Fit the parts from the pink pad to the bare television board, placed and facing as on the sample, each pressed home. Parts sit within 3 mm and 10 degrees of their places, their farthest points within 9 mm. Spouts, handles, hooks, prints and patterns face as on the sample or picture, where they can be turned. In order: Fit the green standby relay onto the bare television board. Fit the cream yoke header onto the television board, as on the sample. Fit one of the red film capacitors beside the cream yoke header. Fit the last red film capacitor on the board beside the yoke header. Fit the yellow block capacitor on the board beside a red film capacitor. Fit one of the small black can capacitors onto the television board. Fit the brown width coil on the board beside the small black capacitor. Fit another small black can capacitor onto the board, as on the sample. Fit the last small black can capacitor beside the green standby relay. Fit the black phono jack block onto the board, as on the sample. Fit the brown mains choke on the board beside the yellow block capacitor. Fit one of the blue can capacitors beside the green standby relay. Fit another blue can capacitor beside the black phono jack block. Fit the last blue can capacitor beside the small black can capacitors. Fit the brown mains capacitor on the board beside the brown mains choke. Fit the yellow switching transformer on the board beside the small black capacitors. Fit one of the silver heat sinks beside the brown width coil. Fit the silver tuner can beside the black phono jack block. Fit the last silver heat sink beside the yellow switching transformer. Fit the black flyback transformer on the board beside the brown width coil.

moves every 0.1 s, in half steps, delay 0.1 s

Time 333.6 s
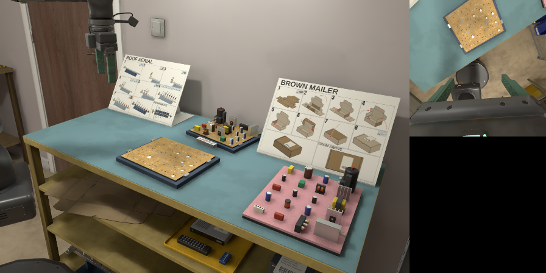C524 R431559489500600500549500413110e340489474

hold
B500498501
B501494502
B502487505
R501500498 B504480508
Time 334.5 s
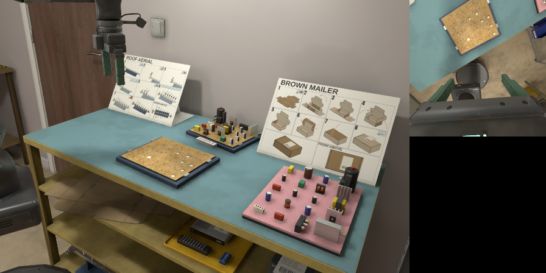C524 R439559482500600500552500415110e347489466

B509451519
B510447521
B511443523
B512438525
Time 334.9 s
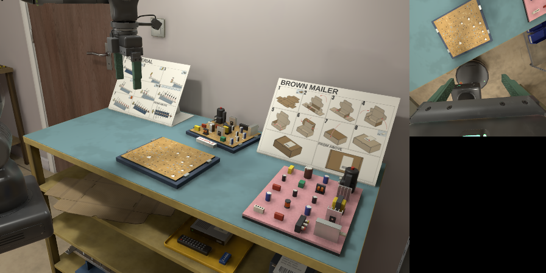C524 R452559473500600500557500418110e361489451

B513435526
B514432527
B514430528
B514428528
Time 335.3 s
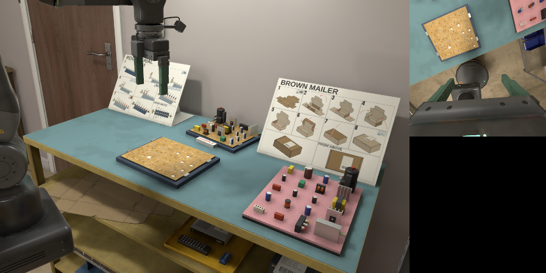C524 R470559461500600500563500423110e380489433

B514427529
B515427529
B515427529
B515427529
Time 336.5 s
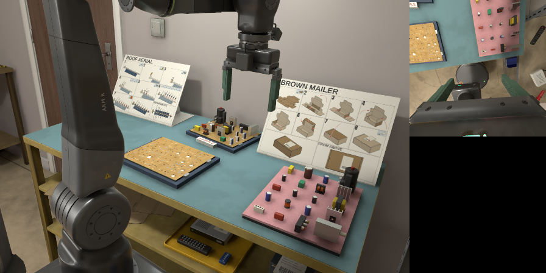C524 R530559434500600500580500440110e450489386

B508458516
B507464514
B505470512
B504476510
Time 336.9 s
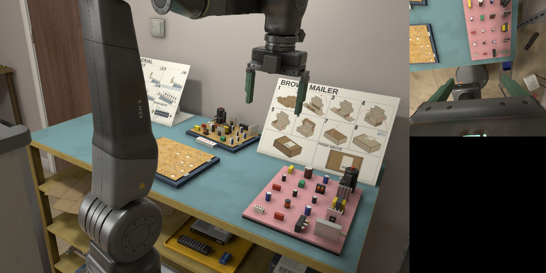C524 R543559431500600500583500444110e466489378

B503483507
B502489504
hold
hold
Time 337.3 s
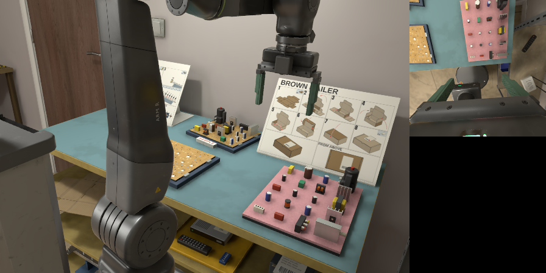C524 R547559430500600500584500445110e473489375

hold
hold
hold
R507492508
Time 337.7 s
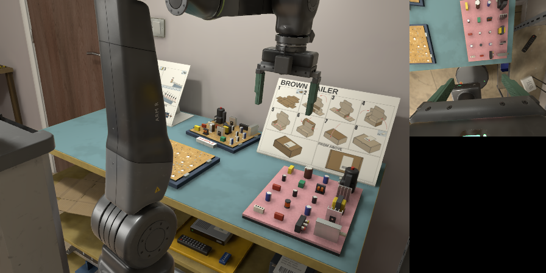C524 R547559430500600500584500445110e473489375

R516488519500500500460
R534502543500500500460
R551522563500500500460
R561544573500500500460
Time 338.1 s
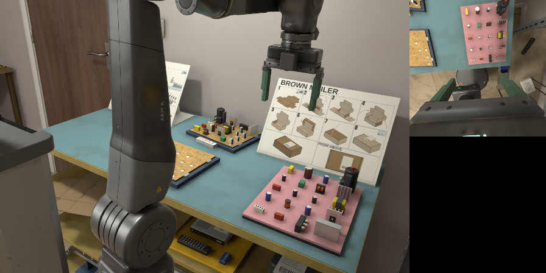C524 R552559436500600500584500445093e477490379

R561556573500500500460
R559562574500498500469
R558564572
R560564571
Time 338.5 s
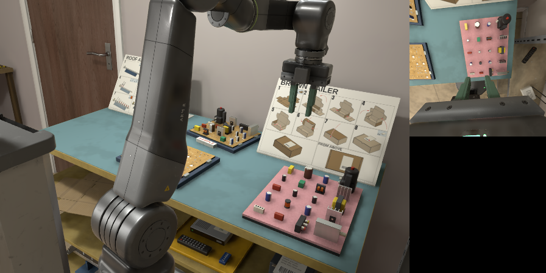C524 R567573454499600499584500446033e495495399

R559564570
R554568566
R548572558
R532574539
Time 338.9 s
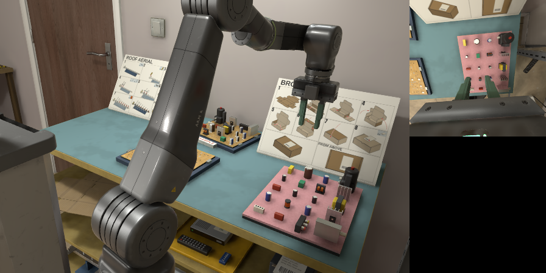C524 R578585467499600499584500446033e505502411

R518576522
R505574509
R501576502
R499576498
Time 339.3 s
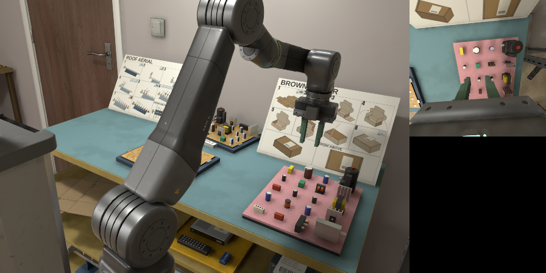C524 R582602471500600499584500446033e513509419

R498576497
R497572499
R497566499
R497548499
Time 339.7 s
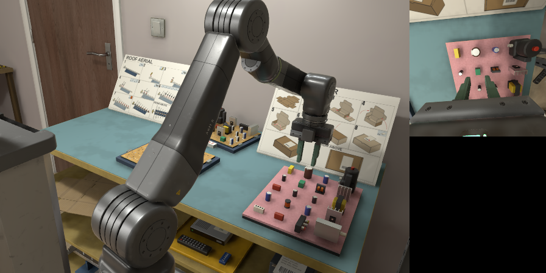C524 R582618471500600500584500446033e516513423

R499526498
R499508498
hold
hold
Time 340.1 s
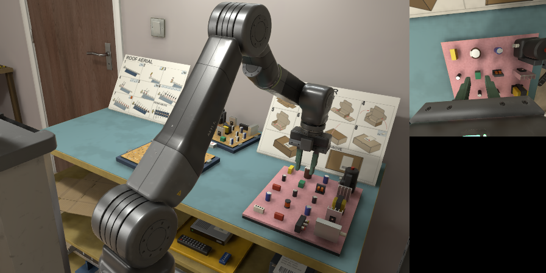C524 R582623471500600500584500446033e518516425

hold
hold
R496498498
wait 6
R499504498
R498512497
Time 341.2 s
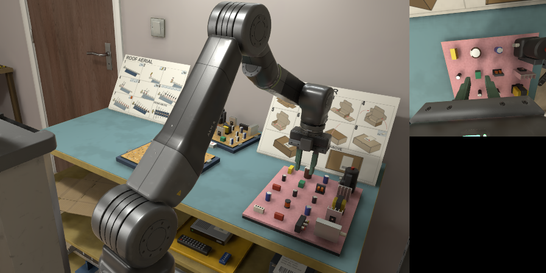C524 R581623471500600500584500446033e518515425

R496530493
R496542493502500499500
R497542495
R496532498
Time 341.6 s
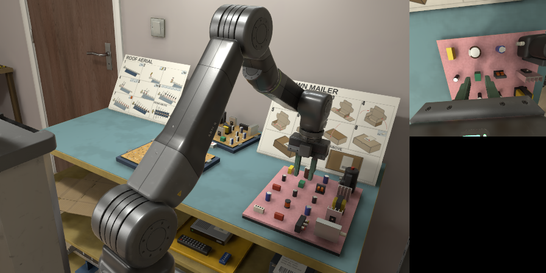C524 R581631470500600500584500446033e520518427

R497522499
R497512499
R499504498
hold
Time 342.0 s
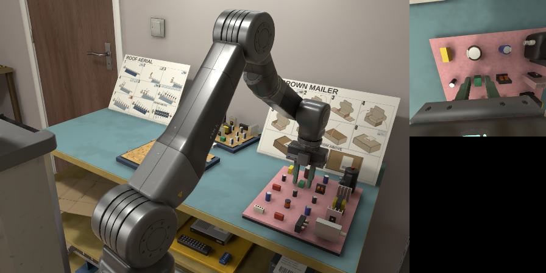C524 R581635470500600500584500446033e521519428

R499498498500500500493
hold
hold
hold
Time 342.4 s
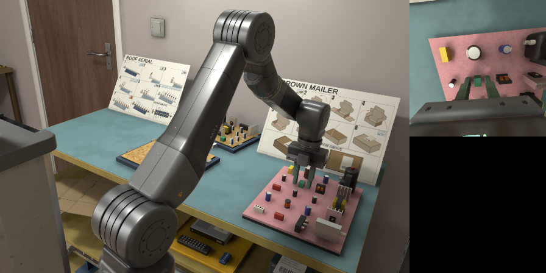C524 R581635470500600500584500446026e521519428

R497498499500500500493
hold
R497498499500500500493
hold
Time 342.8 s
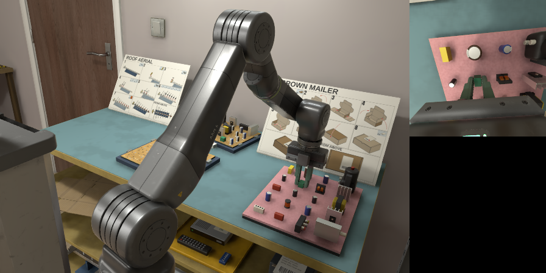C524 R581635470500600500584500446016e521519428

R500498500500500500494
hold
R499500498500500500494
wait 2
R499486498
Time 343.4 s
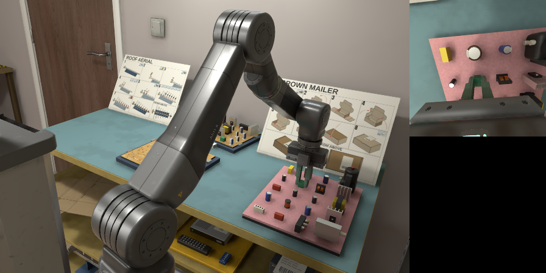C524 R581635470500600500584500446015e521519428

R497470499
R493442500500496500500
R485422502500492500500
R461412504500482500500
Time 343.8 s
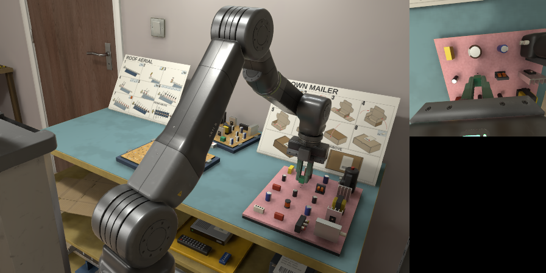C524 R580627470500600500585500447015e517514424

R435418508500470500500
R414436511500464500500
R400460512500464500500
R394482513500462500500
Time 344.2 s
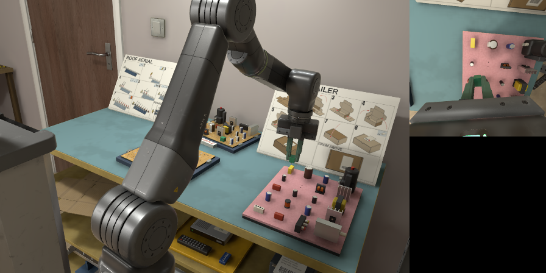C524 R568612472500600500593500464015e507507419

R391494512500462500500
R390498513500462500500
R391498515501462502500
R392498514501460502500
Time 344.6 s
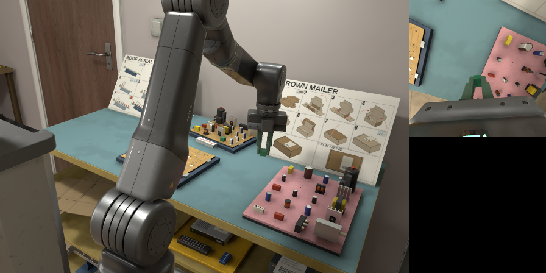C524 R546610475501600500600499491015e494501416

R393500511500460500500
R391498512500462500500
R391498512499462503500
R391498512499462503500
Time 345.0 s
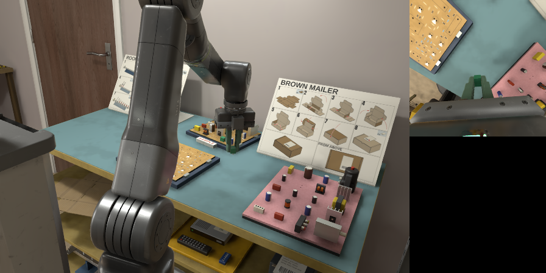C524 R520610478501600500597499523015e482497412

R391500512501462502500
R391500512500462500500
R394500513500462500500
R394502513501460502500
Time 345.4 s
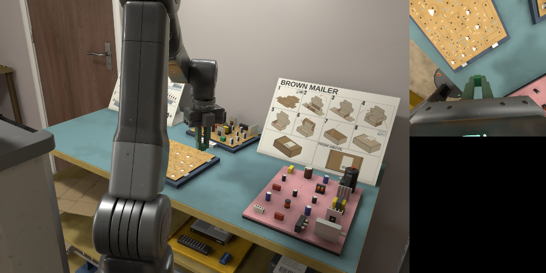C524 R497610481501600500587500550015e473496410

R398506511501460502500
R411512510501462502500
R429514509501464502500
R455512506501472502500
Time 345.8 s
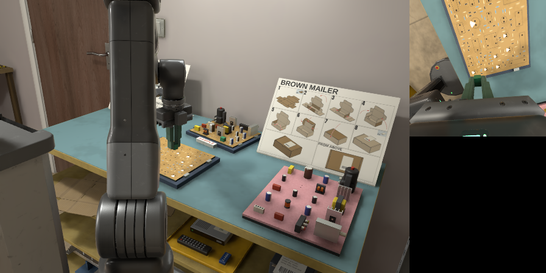C524 R476612484500600500569500572015e466497412

R478506501500482500500
R493502500500492500500
hold
hold
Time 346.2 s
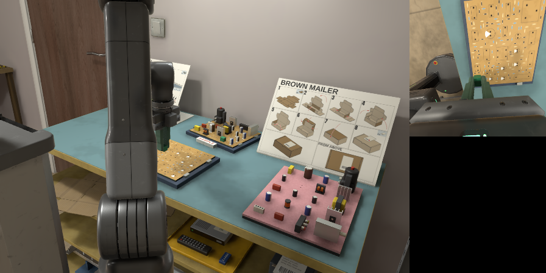C524 R471614485500600500560500580015e465497412

hold
hold
hold
R503498498
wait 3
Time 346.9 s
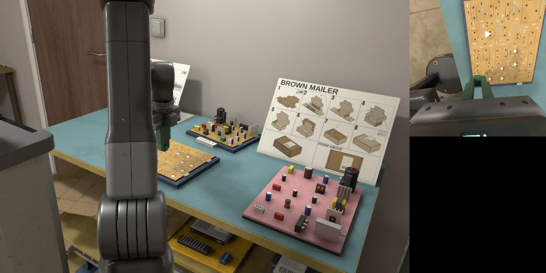C524 R472614485500600500560500580015e465497412

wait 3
R501508497
R501522497
R501546497
R499564498
R500564500
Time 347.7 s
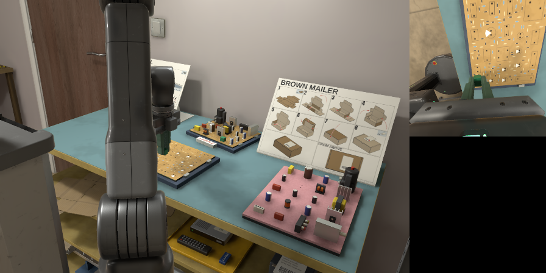C524 R472621484500600500560500580015e464500418

R502550499
R501532497
R501518497
R501510497
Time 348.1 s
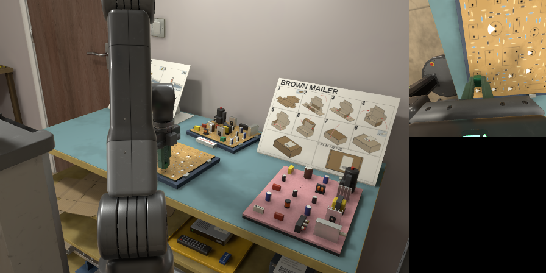C524 R472630485500600500560500580015e464502424

R501510497
R502514499
R501520497
R501528497
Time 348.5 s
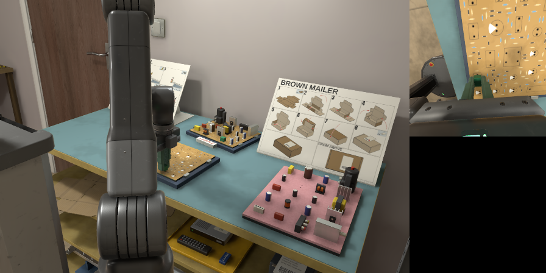C524 R472632485500600501560499580015e464503425

R501534497498500501500
R502528496
hold
R502522496
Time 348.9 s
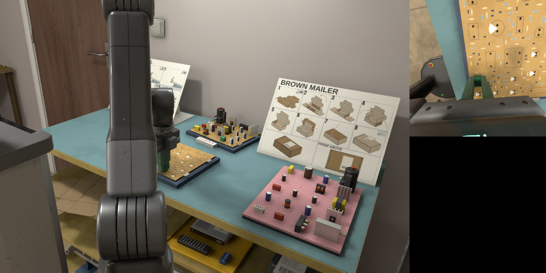C524 R471633485500600501560499580015e463503426

R502516496
R502514496
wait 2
R502504496
R502498496
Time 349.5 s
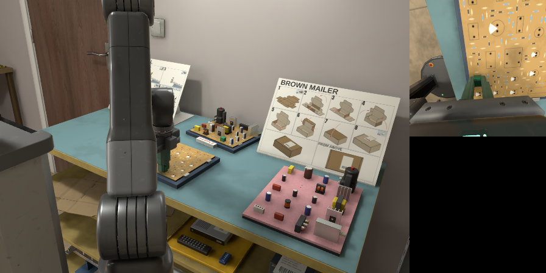C524 R471633485500600501560499580015e463503425

R502496496
hold
hold
R502496496500500500512
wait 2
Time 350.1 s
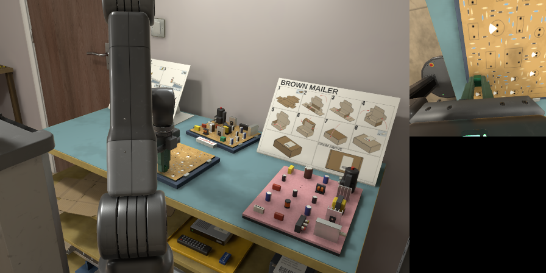C524 R472633485499600501560500580022e464503425

hold
R506490494
R515478489
R534464475
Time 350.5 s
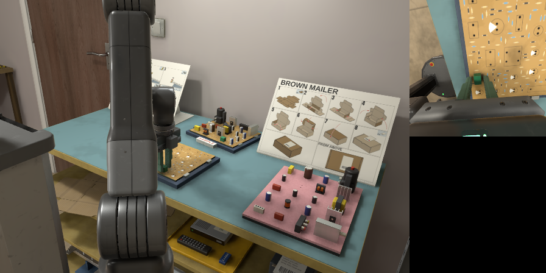C524 R472631484500600500560500580027e464503424

R561456458
R580460442500498500500
R590480436
R595496433499496498500
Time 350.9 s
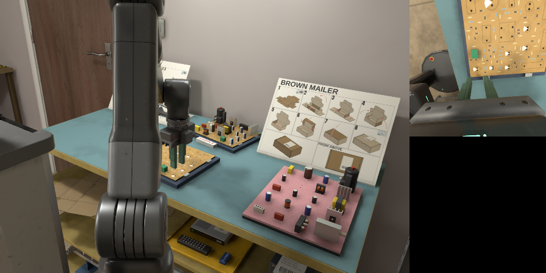C524 R486623475499600501560500580027e469498414

R597500432
R597500432500496500500
R597500432500496500500
R595500433499496498500
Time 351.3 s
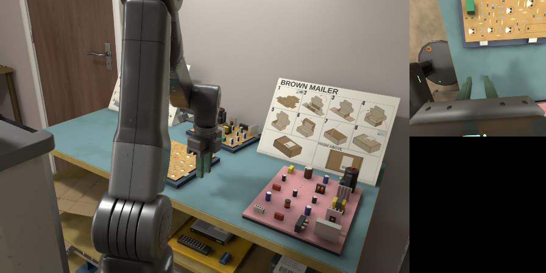C524 R506623461499600501557500582027e477495407

R595500433499496498500
R595502433499496498500
R597506432499496498500
R589510439
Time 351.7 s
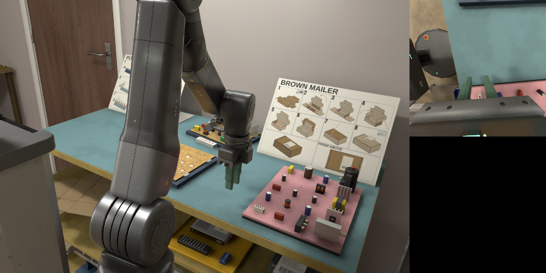C524 R526624447499600500555500583027e485494403

R578514448499498498500
R558514461
R534510478
R513504490
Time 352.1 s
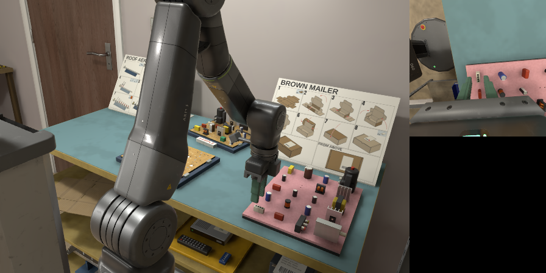C524 R542626437499600500554500584027e494496402

hold
R501500497
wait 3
R498500501
R497500502
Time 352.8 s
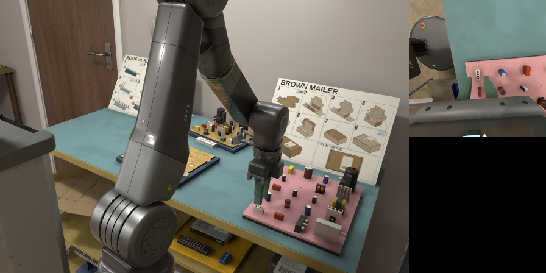C524 R542627436500600500554500584027e495496402

hold
hold
hold
R499510498
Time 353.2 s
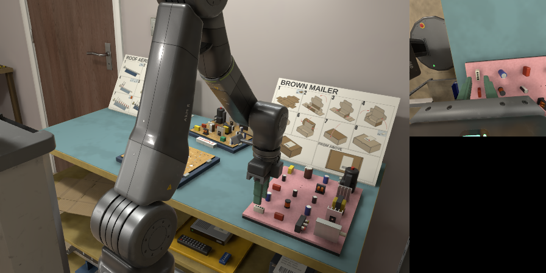C524 R542627436500600500554500584027e494496403

R499522498
R499534498
R500536500
R500528500
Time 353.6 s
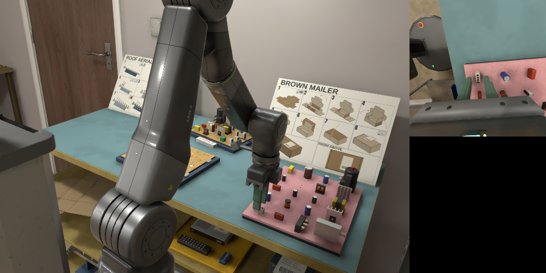C524 R542632436500600500554500584027e497498405

R499514498
R497504499
hold
R499500498
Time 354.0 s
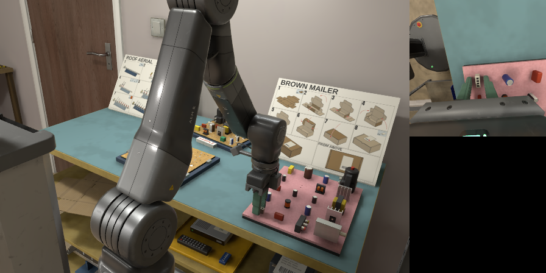C524 R542635436500600500554500584027e499499408

R499500498500500500493
hold
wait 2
R499498498502500499493
hold
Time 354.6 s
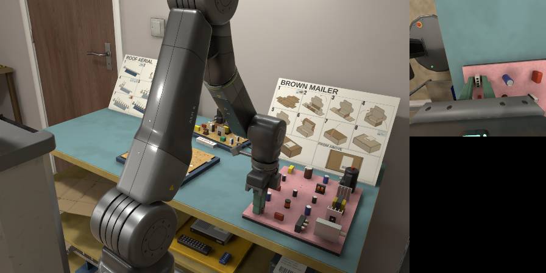C524 R542635436500600500554500584013e499499408

R499500498500500500495
hold
R500500500500500500497
hold
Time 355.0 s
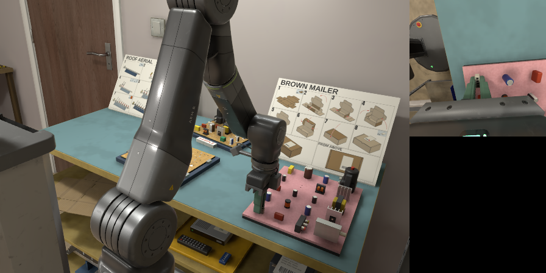C524 R542635436500600500554500584009e499499408

R499500498500500500497
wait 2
R499488498
R498472501
R489448509
